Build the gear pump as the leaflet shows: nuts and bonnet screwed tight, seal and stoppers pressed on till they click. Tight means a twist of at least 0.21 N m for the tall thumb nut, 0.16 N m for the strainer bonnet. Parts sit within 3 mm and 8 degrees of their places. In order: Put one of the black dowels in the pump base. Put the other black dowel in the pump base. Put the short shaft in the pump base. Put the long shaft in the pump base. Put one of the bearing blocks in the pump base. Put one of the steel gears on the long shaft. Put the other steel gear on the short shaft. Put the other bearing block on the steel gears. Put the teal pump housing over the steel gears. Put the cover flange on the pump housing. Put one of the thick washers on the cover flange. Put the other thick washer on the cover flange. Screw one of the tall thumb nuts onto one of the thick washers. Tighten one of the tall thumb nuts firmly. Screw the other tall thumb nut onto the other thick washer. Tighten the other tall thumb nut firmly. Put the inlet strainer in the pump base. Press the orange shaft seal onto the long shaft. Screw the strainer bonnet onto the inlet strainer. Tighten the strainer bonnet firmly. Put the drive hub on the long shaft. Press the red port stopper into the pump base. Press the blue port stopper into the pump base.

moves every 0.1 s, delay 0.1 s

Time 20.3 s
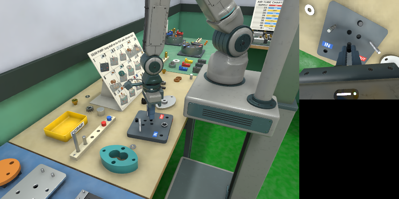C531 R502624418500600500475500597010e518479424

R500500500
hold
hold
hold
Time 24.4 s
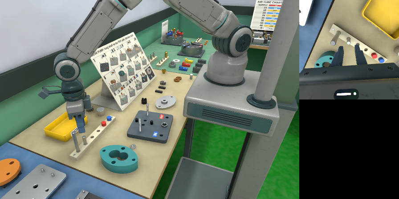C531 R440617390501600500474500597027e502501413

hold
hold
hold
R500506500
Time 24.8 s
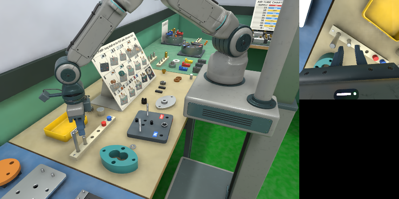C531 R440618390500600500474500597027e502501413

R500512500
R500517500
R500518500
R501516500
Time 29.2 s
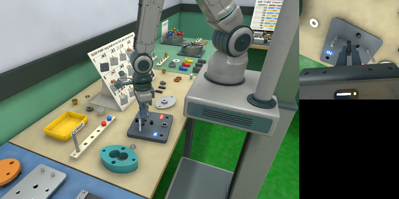C531 R493622417500600500474500597010e517479424

R500505500
R500505500
R500505500
R500505501
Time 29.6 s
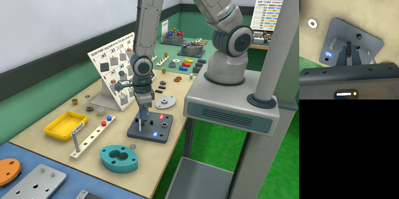C531 R492624417500600500474500597010e515481423

R500505501
R500505500
R501505500500500500500
R501504500
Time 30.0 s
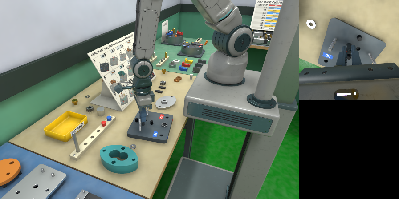C531 R492626417500600500474500597010e514482423

hold
R500501501
hold
hold
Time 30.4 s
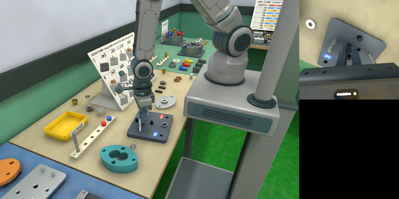C531 R492627417500600499474501597010e513483424

R500500500
hold
hold
hold
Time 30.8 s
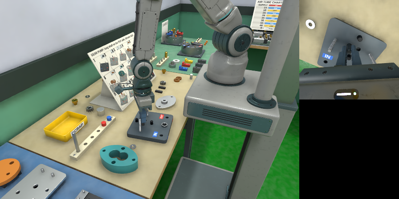C531 R492627417500600500474500597010e513483423

R500500500500500500514
R500500500500500500508
hold
hold
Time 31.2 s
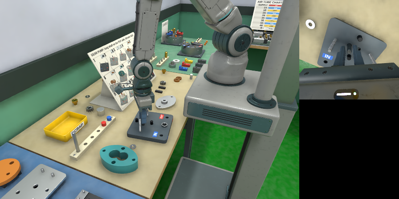C531 R492627417500600500474500597018e513483423

R500497500
R500489500
R499479499
R494469496
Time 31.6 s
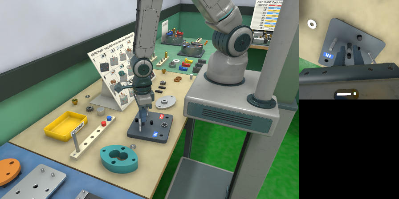C531 R492622417500600500474500597018e517479424

R483466489500500500509
R467472479
R455480470
R448485467
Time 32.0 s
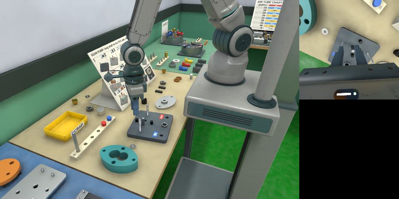C531 R480611409500600500474500597027e522476423

R447486466
R447487466
R447488466
R447488466
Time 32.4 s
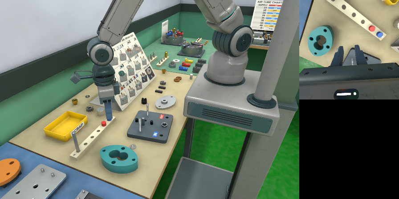C531 R458605394500600500474500597027e515483416

R449489467
R454492470
R463499476
R477507485
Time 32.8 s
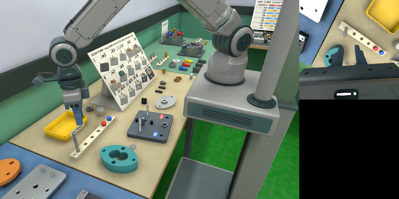C531 R437602381501600500474500597027e507495411

R489510493
R497506498
hold
hold
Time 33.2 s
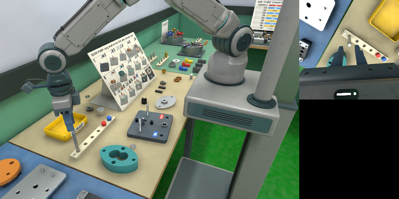C531 R436605380500600500474500597027e504499410

hold
R500506501
R500513501
R500520500
R500522500
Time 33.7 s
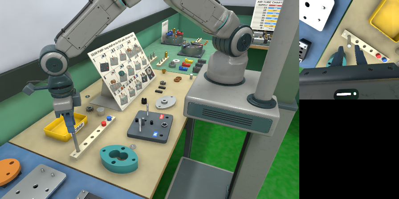C531 R436609380500600500474500597027e503502409

R500519500
R500513500
hold
R501502500
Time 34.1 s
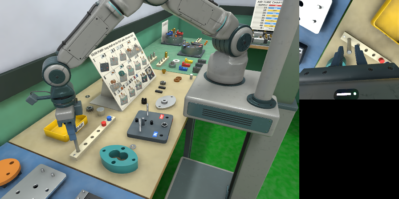C531 R436615380500600500474500597027e501505409

hold
R500500501500500500490
hold
hold
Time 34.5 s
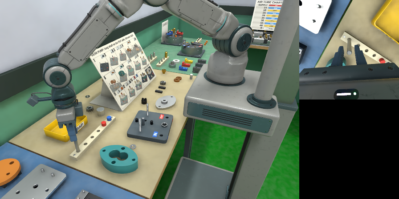C531 R436615380500600500474500597017e501505409

R500500500
R500500500500500500488
hold
hold
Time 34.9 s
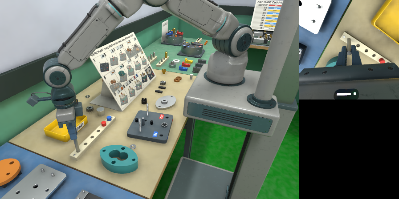C531 R436616380500600500474500597011e501505409

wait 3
R500491500
R502481501
R512473509
R525473519
R538480529
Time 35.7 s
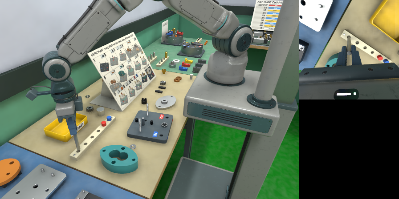C531 R439608383500600500474500597011e506495412

R548490535
R552495539
R553496540
R553496540
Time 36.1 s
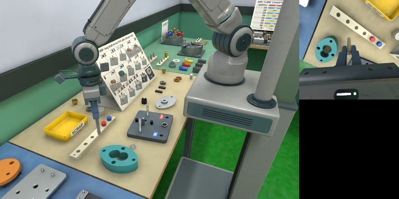C531 R458603397499600499474500597011e518480420

R553496539
R553496539
R551498539
R546505535
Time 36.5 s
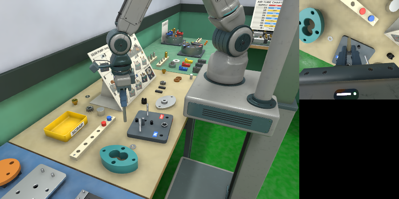C531 R481602414499600499474500597011e530469429

R538512529
R523517517
R511517508
R503511502
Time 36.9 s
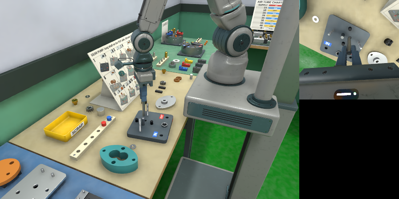C531 R494607424500600500474500597011e529469432

hold
hold
hold
hold
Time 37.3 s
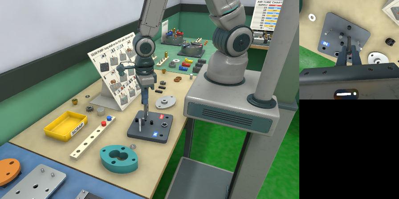C531 R494609424500600500474500597011e528469432

R500502500
R500504500
R500505500
R500504500
R500504500
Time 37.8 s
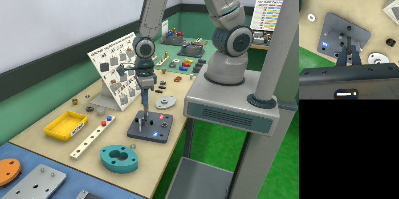C531 R494611424500600500474500597011e527471431

R500505500
R500505500
R500505500
R500504500
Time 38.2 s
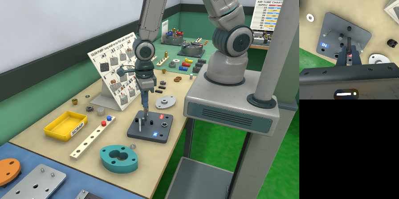C531 R494613424500600500474500597011e525472431

R500504500
R500505500
R501505501
hold
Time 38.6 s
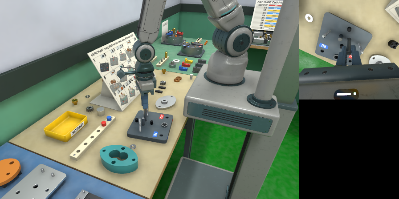C531 R494615424500600500474500597011e523473431

hold
R500501500500500500514
R500501500500500500508
hold
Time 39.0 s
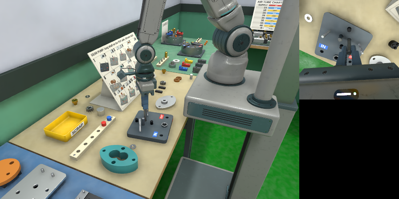C531 R494615424500600500474500597024e523473431

hold
R500498500
R500490500
R501481502
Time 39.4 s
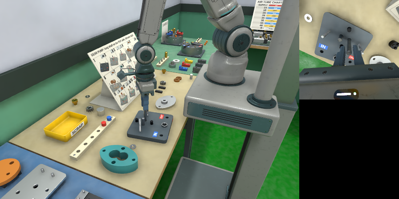C531 R494615424500600500474500597019e524472431

R503476513500498500500
R504477526500496500537
R506489544500493500500
R509502557500490499500
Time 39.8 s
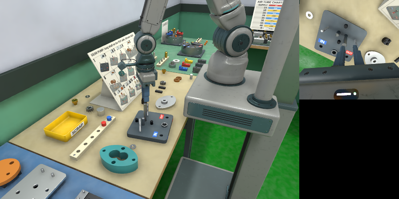C531 R496606434499600500469500595056e532467439

R511509564500488499500
R512510565500487500500
R516511564500486500500
R518511563500486500500
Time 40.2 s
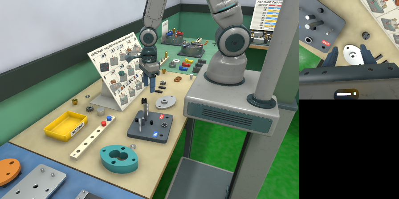C531 R500609458500600499454501589056e531468458

R521511562501486500500
R524510561501485501500
R528510559501485500500
R530510558500485500500
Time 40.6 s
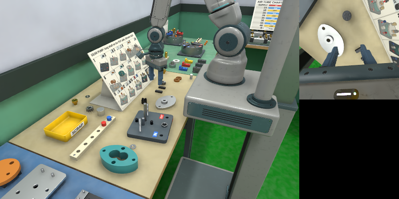C531 R510614484500600499436500577056e536472478

R533511556500485500500
R537511554501486500500
R539510553501487500500e529510536
R540511550500488500500e532512535
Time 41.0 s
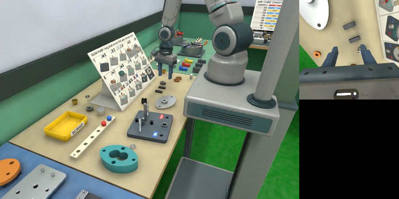C531 R524619507500600499421500561056e548476496

R537513546500489500500e532514533
R532514540501492500500
R520515526501495500500
R510515512
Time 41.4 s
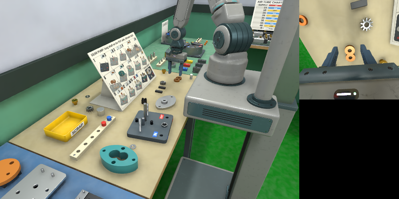C531 R540625526499600499413500549056e559482508

R503510504
hold
hold
hold
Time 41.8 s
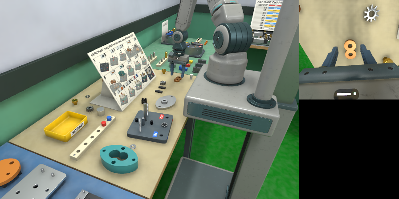C531 R541628527500600500413500549056e558484510

R499505500
R499510501500501500500
R499514501
R499515502500502500500
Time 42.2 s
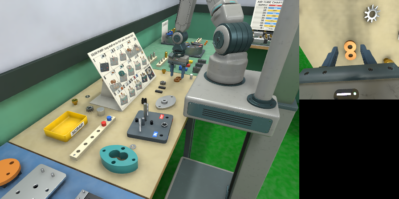C531 R540630527500600500413500550056e556487512

R500513500
R500510500
R500506500
hold
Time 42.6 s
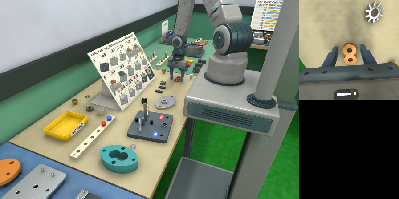C531 R540635527500600500414500551056e553491514

hold
R500500500500500500486
hold
R500501500
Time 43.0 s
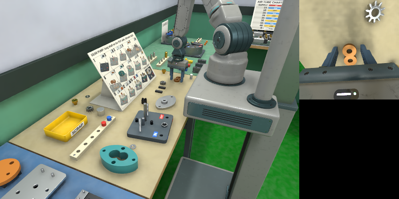C531 R540636528500600500414500551042e553491514

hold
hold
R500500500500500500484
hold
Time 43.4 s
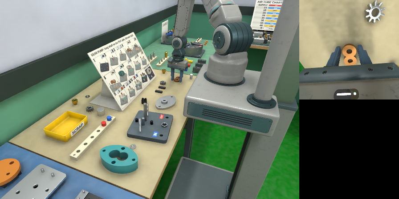C531 R540636528500600500414500551035e553491514

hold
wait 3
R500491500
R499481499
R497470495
